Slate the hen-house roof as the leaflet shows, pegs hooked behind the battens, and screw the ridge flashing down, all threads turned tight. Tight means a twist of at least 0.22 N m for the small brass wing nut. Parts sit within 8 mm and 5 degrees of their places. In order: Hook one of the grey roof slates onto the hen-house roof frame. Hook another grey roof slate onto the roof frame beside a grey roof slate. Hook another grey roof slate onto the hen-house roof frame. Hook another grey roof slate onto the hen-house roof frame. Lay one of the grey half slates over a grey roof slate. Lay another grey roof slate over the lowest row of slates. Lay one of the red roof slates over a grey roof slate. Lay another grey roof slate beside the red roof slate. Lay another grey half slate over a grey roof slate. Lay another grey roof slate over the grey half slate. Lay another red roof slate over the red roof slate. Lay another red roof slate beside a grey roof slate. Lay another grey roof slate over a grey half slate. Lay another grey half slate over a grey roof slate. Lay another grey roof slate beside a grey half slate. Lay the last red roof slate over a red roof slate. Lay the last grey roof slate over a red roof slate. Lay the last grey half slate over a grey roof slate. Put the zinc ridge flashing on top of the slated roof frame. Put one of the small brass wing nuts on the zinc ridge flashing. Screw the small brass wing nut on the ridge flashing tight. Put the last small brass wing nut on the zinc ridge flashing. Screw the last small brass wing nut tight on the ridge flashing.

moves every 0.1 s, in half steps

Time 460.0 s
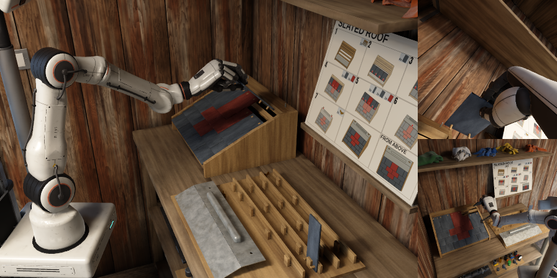C528 R524648634587542524540409512001t521555676i534576678m510577678r486560579l469559572e394598543

R475514597507490481500
R477520595507492479500
R482532588508492476500
R488546577510494474500m498487493r500501500
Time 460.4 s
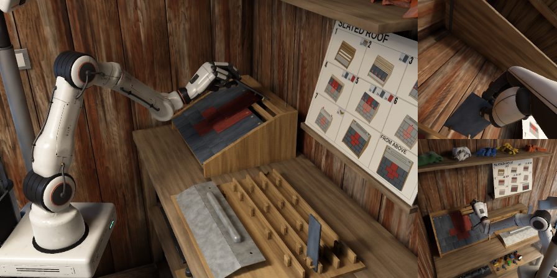C528 R520654655591527531525404509001t521555676i534576678m510577678r486560579l469559572e403605559

R500552549509496480500
R511550518
R512528500501498496500
R506508497
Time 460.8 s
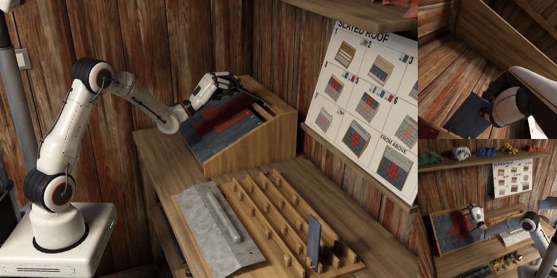C528 R522662660592520533518402507001t521555676i534576678m509577678r486561580l469559572e411614570

hold
hold
R497496496
hold
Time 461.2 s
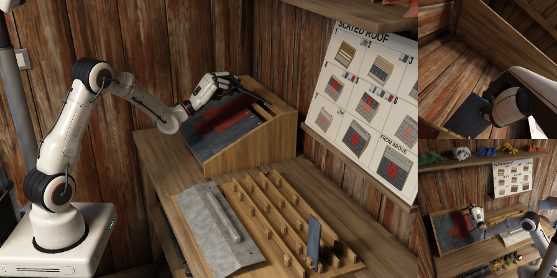C528 R522663660592520533519402507001t521555676i534576678m509578678r486561580l469559572e411614570

R497496496502500498500
R497496494
R499496494
hold
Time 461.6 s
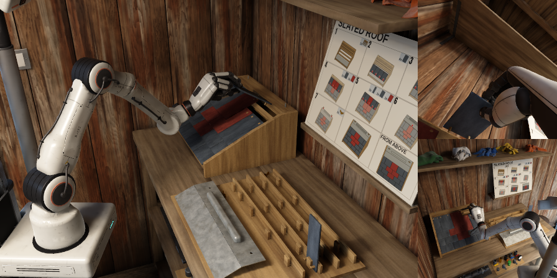C528 R522662659592519533518402506001t521555676i534576678m509578678r486561580l469559572e411614570

hold
hold
R507514503502504500500
R513532508504506499500
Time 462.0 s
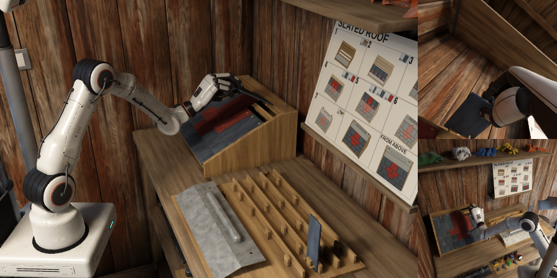C528 R523665660593520531519402506001t521555676i534576678m509578678r486561580l469559572e412615571

R511534506
R504522501
R500514498502498500500
R498512498502494500500
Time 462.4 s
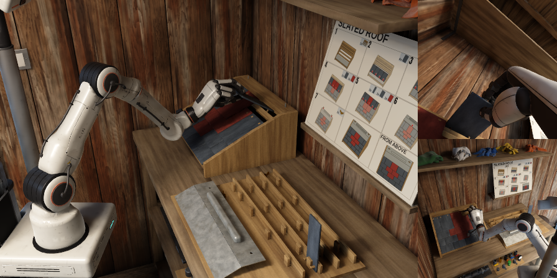C528 R524671661593519532519402504001t521555676i534576678m509578678r486561580l469559572e415619575

R498514498500494498500
R496518499500494500500
R489522496498494502500
R480524491497496507500
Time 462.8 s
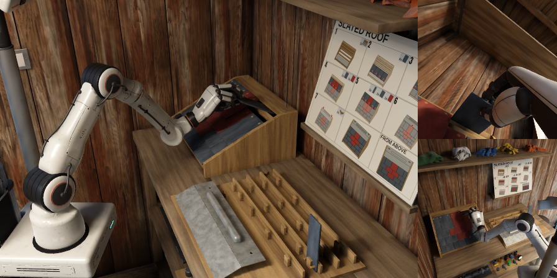C528 R523676660591521536520402506000t521555676i534576678m508577677r486561580l469559572e416620575

R476530492495498509500
R476538492496500511500
R481542493496502513500
R485538494496502513500
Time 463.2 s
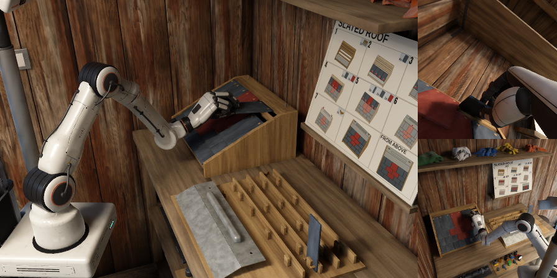C528 R519685659589530534528405509000t521553677i534575677m508575676r486561580l469559572e414619575

R491522497497502509500t504528489i497490496m500490495
hold
hold
R497498496
R498500498499500504500t503522492i499493498m499493497
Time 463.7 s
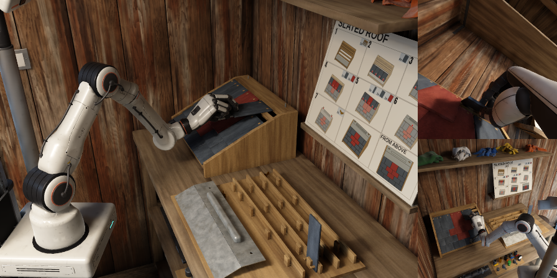C528 R518687659589532533530405510001t521553677i533575677m509575676r486561580l469559572e414619576

R502510500496504511500t501508498i500497499m499498499
R504518501494508515500t500499500i500501500m500501500
R504524501494506513500
R502528500t500501499i499502500m500502500
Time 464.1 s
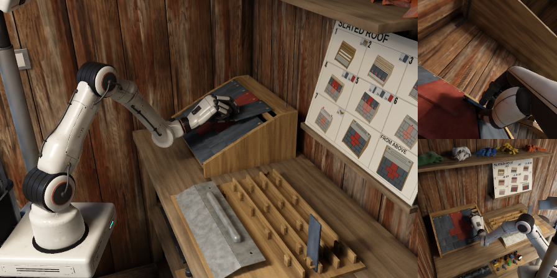C528 R519691659587539529537408511009t521546678i533576677m509577676r486561580l469559572e413619576

R491524493499502504500t500503499i500502500m500502500
R478522489t501500499i500506500m500505501r500499502l500499502
R472520488t501497499i500507499m500506500r500498506l500500504
R468514487i500506499m499505500r500498505l501497507
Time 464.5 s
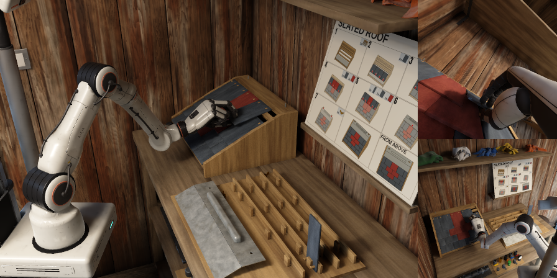C528 R515695658587540528539408511012t522551676i533584678m510585677r486560582l468559574e412620577

R457500485498498502500t500493500i500505499m499504500r500498509l501499504
R458486478499498506500t499493501i500501501m500500501l501498506
R491474455496498515500t499498501i500499501r500499507l501498504
R529470428496498523500t500501501i500498501r500500503l501498504
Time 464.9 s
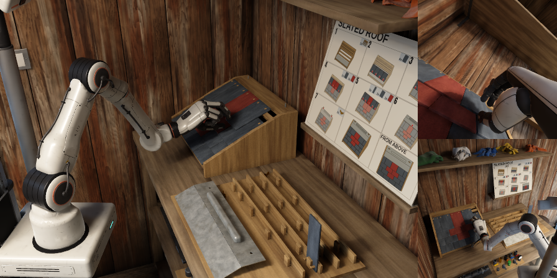C528 R509694653584545529543411513022t521544676i533588678m509587678r486557592l469556582e407613572

R548470407496500525500m500499500r500500502l500500502
R549472403495502521500t500502500l500500502
R549474401495502519500
R549478401495504521500
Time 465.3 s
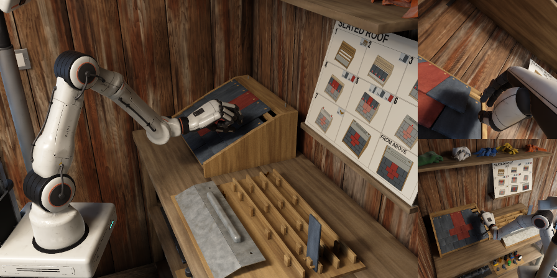C528 R520690632576560526558420516019t521546677i533586678m509586678r486557594l469555585e404603553

R547478401495504521500
R547478403493504519500
R547480403493506519500
R549480403493506519500
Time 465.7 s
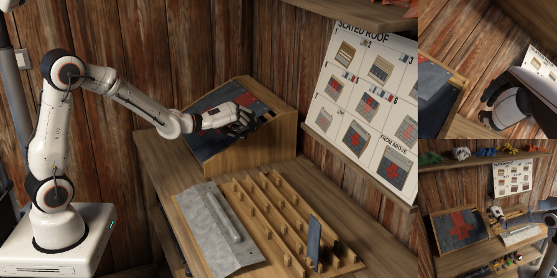C528 R530687610566572521570431517018t521547677i533586678m509586678r486557594l469555585e399599541

R551480401493506519500
R549482401493506519500
R547484403493506519500
R547486401491506520500
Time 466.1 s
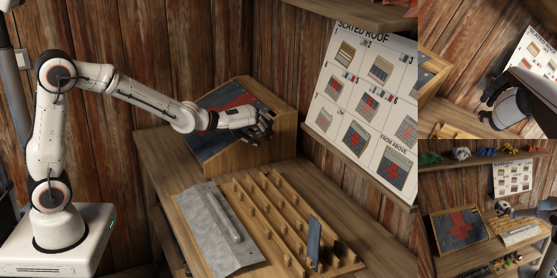C528 R540684589554583515581444518018t521547677i533586678m509586678r486557594l469555585e397598535

R546486397491506520500
R543488400493504517500
R540490398493504517500
R540492394493504519500
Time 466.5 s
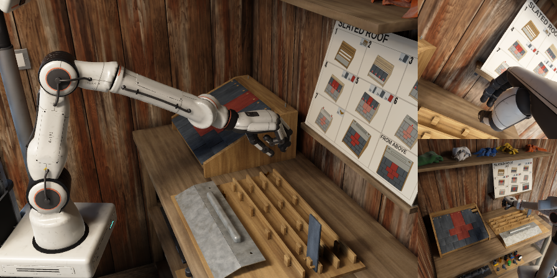C528 R550682567541591508589458518018t521547677i533586678m509586678r486557594l469555585e401598531

R535492393493502519500
R531496392493500519500
R529494392495500519500
R527494392495500519500
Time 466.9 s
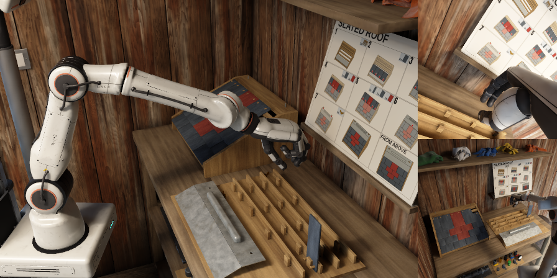C528 R557681543526596504594474520018t521547677i533586678m509586678r486557594l469555585e410601527

R523494393495498517500
R523496393494496515500
R521496393496496513500
R519496394496496511500
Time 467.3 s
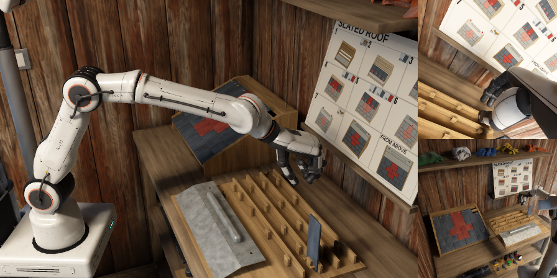C528 R562681520513599502596487523018t521547677i533586678m509586678r486557594l469555585e421607520

R515498392495496509500
R511500395497494509500
R508502397498492511500
R503508406498492512500
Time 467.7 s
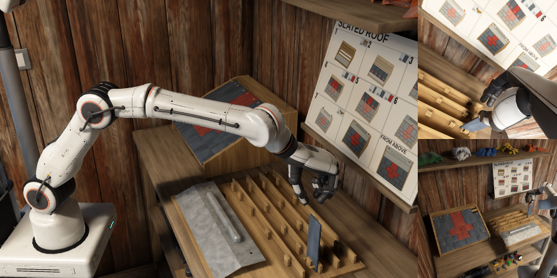C528 R564681496505600500596495528018t521547677i533586678m509586678r486557594l469555585e431615511

R501520443498494511500
R499530482499494506500
R498520500
hold
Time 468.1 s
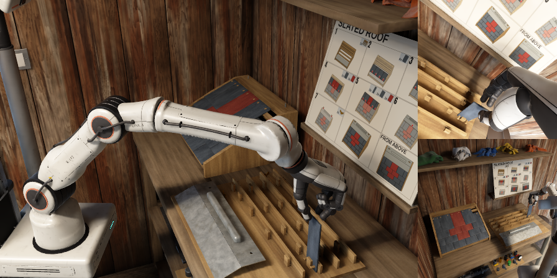C528 R564686488500600500595500533018t521547677i533586678m509586678r486557594l469555585e437621506

hold
hold
hold
hold
R498498502
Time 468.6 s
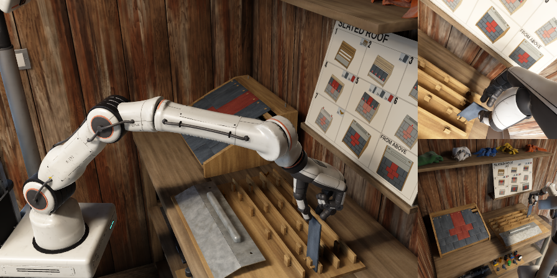C528 R564686488500600500595500532018t521547677i533586678m509586678r486557594l469555585e437621506

R499500504
R499500504
hold
hold
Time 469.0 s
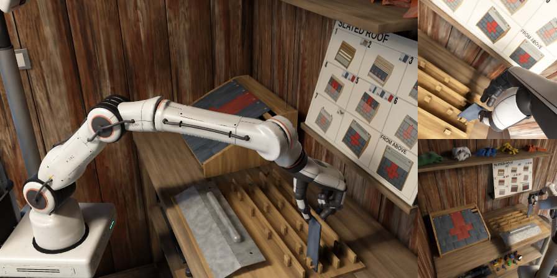C528 R564686489500600500595500532018t521547677i533586678m509586678r486557594l469555585e437621506

R498516500
R500534502
R500540502
R500532500
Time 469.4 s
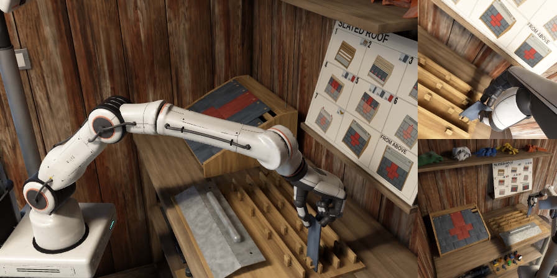C528 R565694489500600500595500533018t521547677i533586678m509586678r486557594l469555585e437621506

R498518500
hold
hold
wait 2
Rt500506500i500494500m500495500
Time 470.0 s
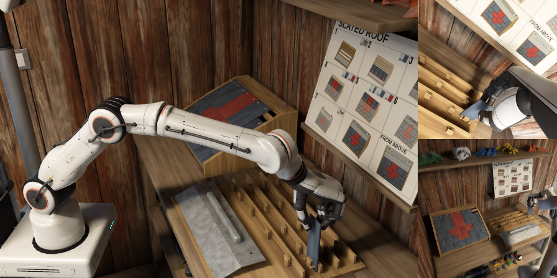C528 R565695489500600500595500532018t521547677i533586678m509586678r486557594l469555585e437621506

hold
Rt500506500i500494500m500495500
Rt500505500i500494500m500495500
Rt500505500i500494500m500495500
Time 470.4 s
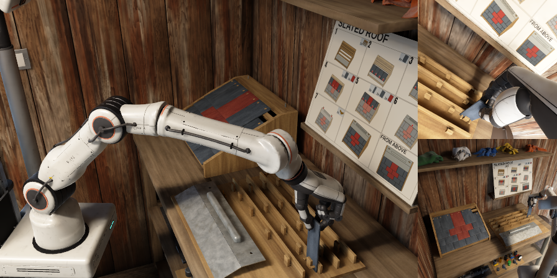C528 R565695489500600500595500532005t521553677i534579679m509580678r486557594l469555585e437621506

Rt500501500m500495500
Rt500506498i499496499m500498499
Rt502517493i498492496m499494496r500500497l501501497
Rt503528489i497488494m499490494r500500496l501501496
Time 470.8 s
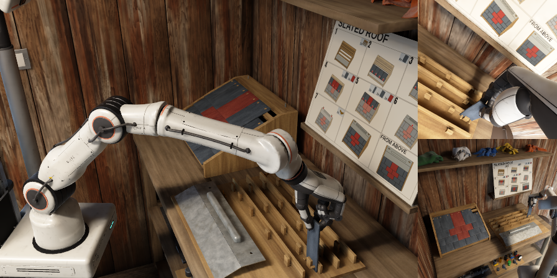C528 R565695489500600500595500532002t521554677i533577679m509578678r486557593l470555584e437621506

Rt503529489i497486494m499488494r500500496
R498480500t503527489r500500496l501501496
R498450500r499500496
R496424501499502496500r499500496l501501497
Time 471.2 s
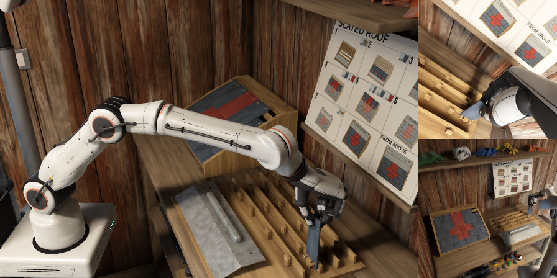C528 R565691489500600500595500532000t521556676i534577678m509578678r486557587l470557579e437621506

R494412503499504492500r500501496l500501497
R493418521498506486500
R492436552499508482500t503526490r500501496l500501497
R488452579499510480500
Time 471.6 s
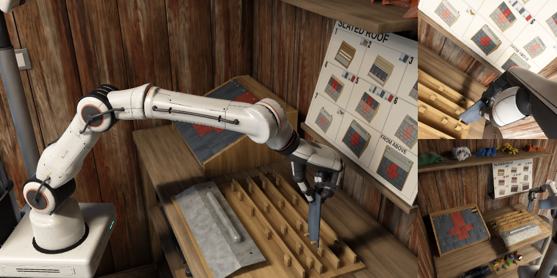C528 R565674495510600499596491528000t521556676i534577678m510578678r486558583l470558575e429613511

R483462594499508480500r499501497l500501497
R477468599501506480500
R476474601501504480500r500502498
R472476602503504479500
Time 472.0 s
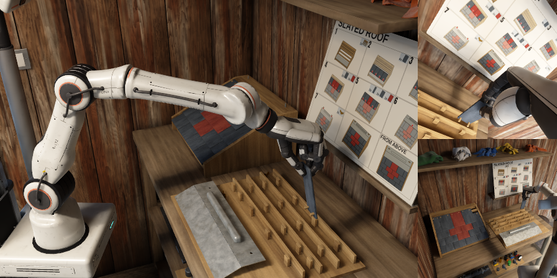C528 R562667516525597498594476523000t521556676i534577678m510578678r486559580l469559573e414603521

R468478602505504479500
R465478599504504477500
R463482597504502477500
R459482598504500475500
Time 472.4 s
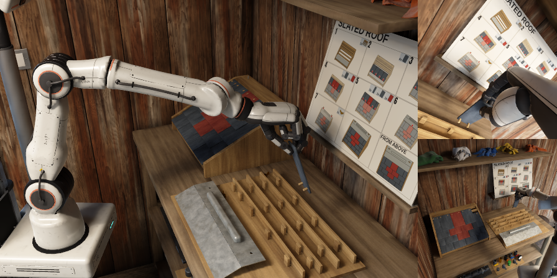C528 R555663539542591499589459519000t521556676i534577678m510578678r486560580l469559572e398597527

R457484596506500475500
R457486596506498477500
R455486596506496477500
R455484596508496476500
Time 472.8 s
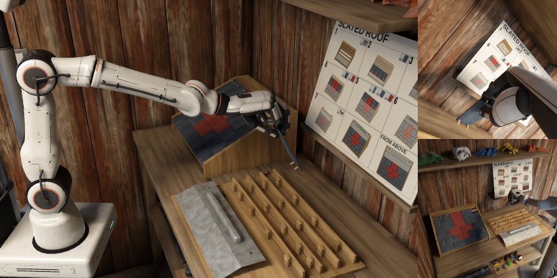C528 R547660560558581503580442518000t521556676i534577678m510578678r486560580l469559572e387596528

R453486599510494476500
R455488596508492476500m498487493r499501499
R457490596508492476500
R459490598510492476500
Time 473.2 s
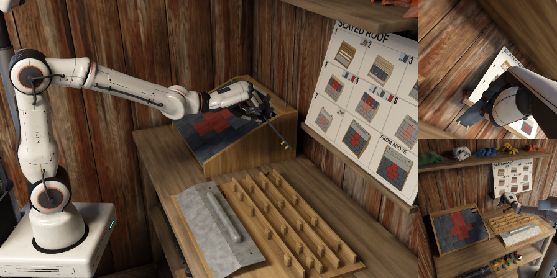C528 R538657582572569510567427517000t521556676i534577678m509578678r486561579l469559572e383595529

R461492599512490476500
R465494597510490476500
R469496598510490476500
R471498600510490476500
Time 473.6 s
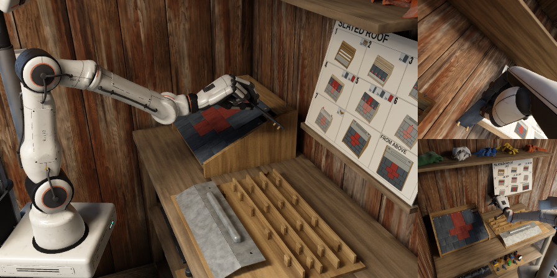C528 R530655604583553519551415514000t521556676i534577678m508578678r486561579l469559572e388596533

R473502599510490476500
R473508599508490476500
R476514601508490474500
R480522592510492474500
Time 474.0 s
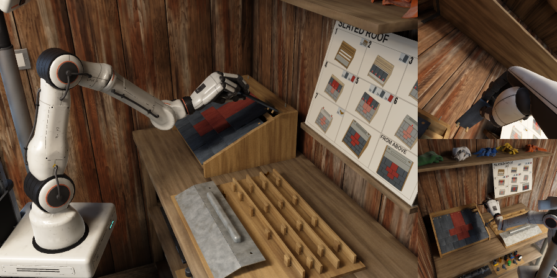C528 R525656627589536528534407511000t521556676i534577678m508578678r486561579l469559572e399600546

R484536579512492472500
R495546556508494476500
R510552527506498487500
R515538506
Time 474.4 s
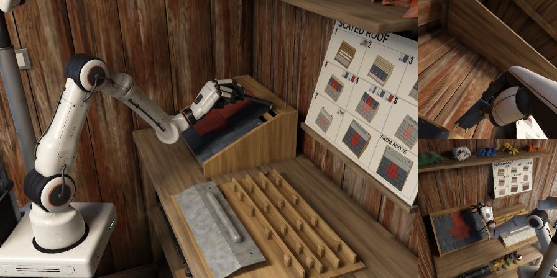C528 R524665640592520532519402507000t521556676i534577678m508578678r486561579l469559572e411609561

R508516497
R499500496500498498500
hold
hold
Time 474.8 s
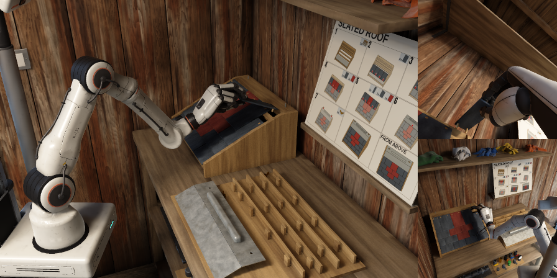C528 R525667640592519533518402507000t521556676i534577678m508578678r486561579l469559572e413611562

R508508499502502500500
R516520499
R514526498502502500500
R506522497t504525491i497485494m499486493
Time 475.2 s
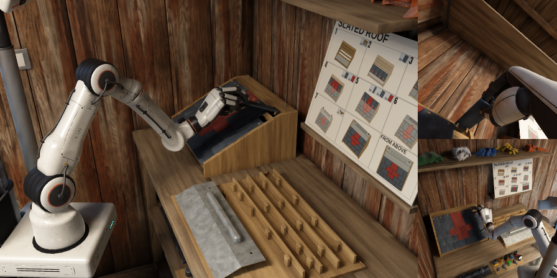C528 R528671641593520532519402505000t521556676i534577678m508578678r486561579l469559572e416613565

R500516498
R498514498
R498514498
R498516498
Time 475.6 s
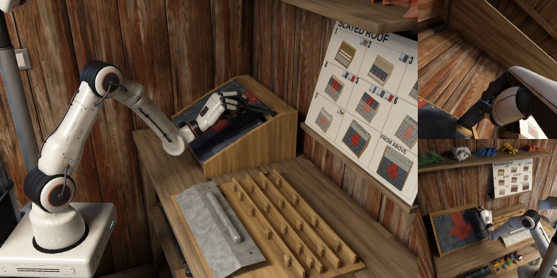C528 R528675641593519532519402505000t521556676i534577678m508578678r486561579l469559572e418616567

R493518497498500502500
R489518494497500507500
R485520492498500511500
R485526494496500513500
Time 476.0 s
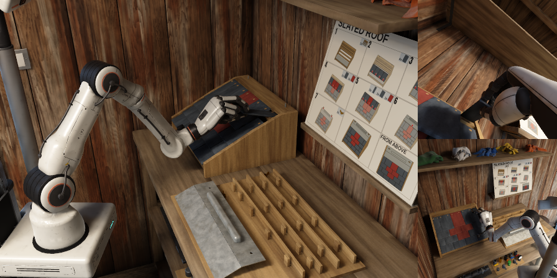C528 R526680640592524532523403507000t521556677i534577678m508577678r486561579l469559572e418615567

R487530496494500513500
R491526495496500511500
R493516497497500509500
Rt503528489m500489494
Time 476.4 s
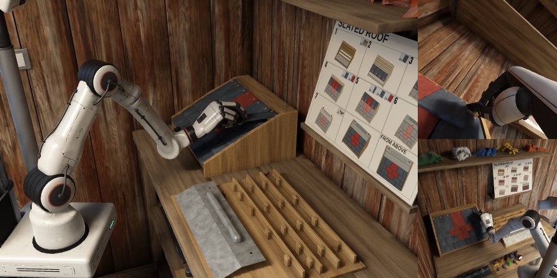C528 R525687639590532531531405509001t521554677i534576678m508576677r486561579l469559572e416615567

hold
hold
R502508498497500509500t501514495i498493497m500495497
R506518499494500515500t499500500i500499500m499500500
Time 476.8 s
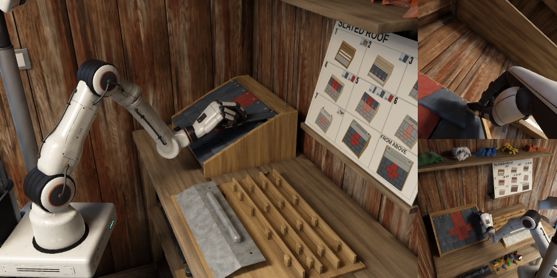C528 R525687640589534531533406510002t521553677i534575678m509576676r486561579l469559572e416614566

R504524499496500513500t500500499i500501500m499501500
R500528498497500509500t500501499i500502500m499502500
R491526495t501503499i500503500m500502500
R480518491t501502499i500503500m500502500
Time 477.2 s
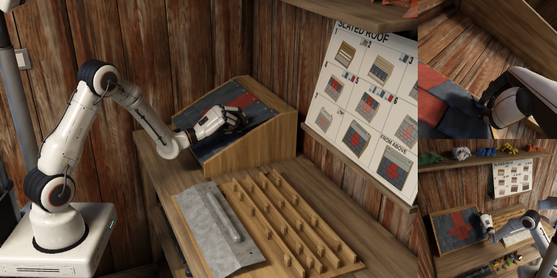C528 R525693639587540530538408512010t521548678i534579678m508581677r486561579l469559572e416615567

R470516489t501497499i500508499m501507500r500498505l501498504
R466514487i499508499m501507500l500498505
R459498484i499507499m501506500r500498510l501498508
R454484479499500504500t499495500i499501501m500500501r500499507l501499506
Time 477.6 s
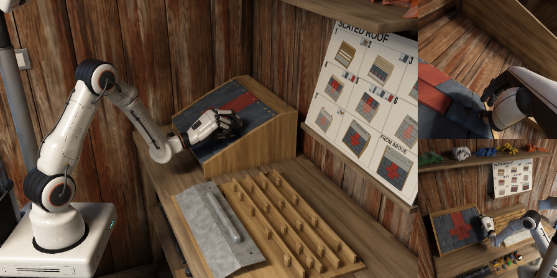C528 R517696637586540530539409512020t522547676i534588677m509588677r486558586l469557578e414613567

R470480462494502515500t499499500r500500505l500500504
R492482440490504526500t500501500r500500503l500500502
R507488418487506531500r500500503l500500502
R513496403487506531500i500499500l501500502
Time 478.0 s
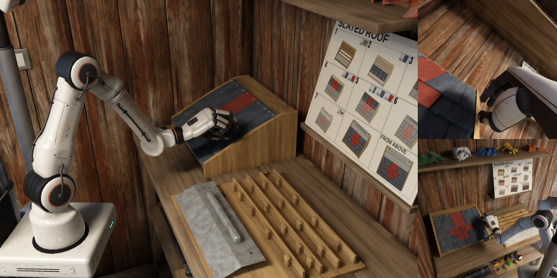C528 R514694624579556524553417516019t521546676i533587678m509586678r486558592l469556582e404603553

R514500397488506528500r500499502l501500502
R512504397488506528500l501499501
R508506395489506530500
R503508394489506530500
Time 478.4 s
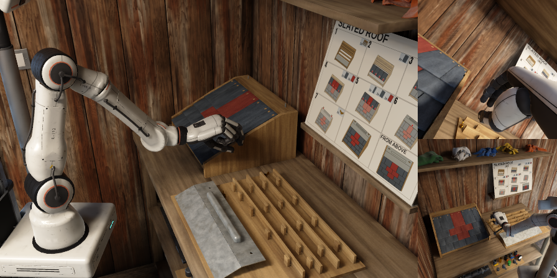C528 R516696604568571517569430520018t521546676i533586678m509586678r486557594l470556584e393597538

R499508395487506531500
R496508397487504531500
R491508396489504530500
R485510397489504532500
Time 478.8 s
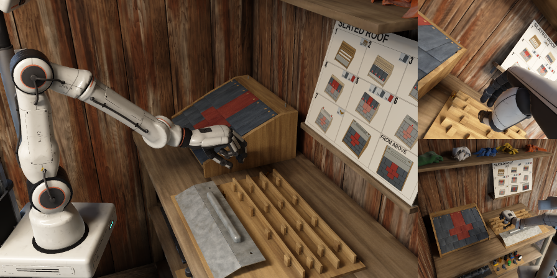C528 R514699578547588507585452524018t521546676i533586678m509586678r486557594l470555584e382595529

R482512398489502534500
R482514398491498534500
R482516398493496532500
R481516394493496532500
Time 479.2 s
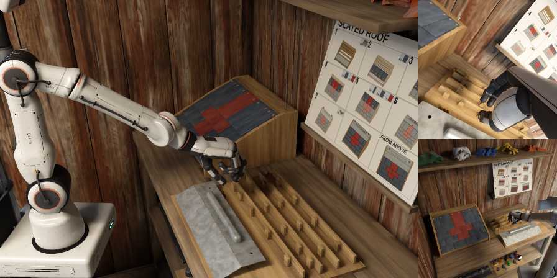C528 R509702556524597501593477527018t521546676i533586678m509586678r486557594l470555584e376595526

R479514396495496533500
R481514408495494533500
R491524445498494523500
R498532478498496514500
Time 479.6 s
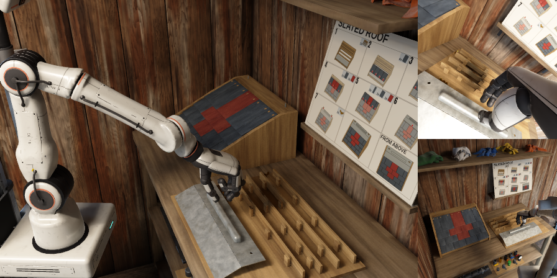C528 R504706539503600500595497532018t521546676i533586678m509586678r486557594l470555584e381595526

R501522496
hold
hold
R497510496t500497500i500503500m500503500
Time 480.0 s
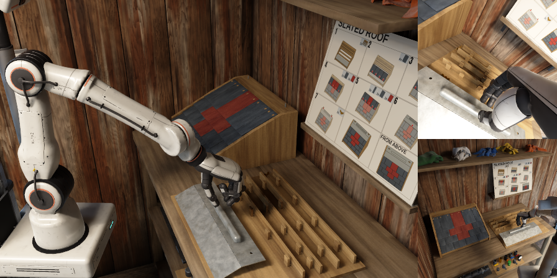C528 R504709538500600499595500533018t521546676i533586678m509586678r486557594l470555584e384595526

R497522494t500492500i500509500m500508500
R499528492t500492500m500508500
R499528492
R499534496
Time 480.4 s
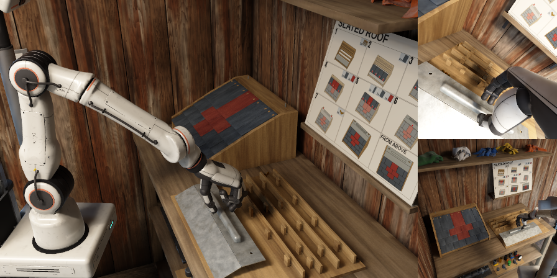C528 R504715537500600499595501533035t521539676i533595678m509594678r486557594l470555584e387595526

R500536498
R498524498
hold
hold
